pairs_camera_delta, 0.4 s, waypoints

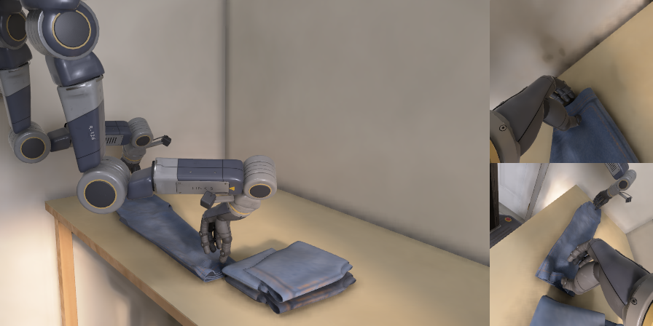R -64 197 1211, -6 95 30, -60 -27 75, 37, tips 15 21 124, 21 73 126, 4 73 125, -13 74 122, -28 75 109. L -357 94 1717, 1 98 21, 60 16 -78, 40, tips 15 -20 125, 21 -75 125, 4 -74 126, -13 -75 122, -28 -76 109. Base. Camera 533, 1 -97 -24

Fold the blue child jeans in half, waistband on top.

R: position x=+0 y=+0 z=+0 grip=+1 thumb thumb_x=+0 thumb_y=+0 thumb_z=+0 index index_x=+0 index_y=+0 index_z=+0 middle middle_x=+0 middle_y=+0 middle_z=+0 ring ring_x=+0 ring_y=+0 ring_z=+0 little little_x=+0 little_y=+0 little_z=+0 | L: position x=-1 y=+2 z=+1 grip=+1 thumb thumb_x=+0 thumb_y=+1 thumb_z=-1 index index_x=+0 index_y=+0 index_z=+0 middle middle_x=+0 middle_y=+0 middle_z=+0 ring ring_x=+0 ring_y=+0 ring_z=+0 little little_x=+0 little_y=+0 little_z=+0 | base forward=+0 left=+0 turn_left=+0.0
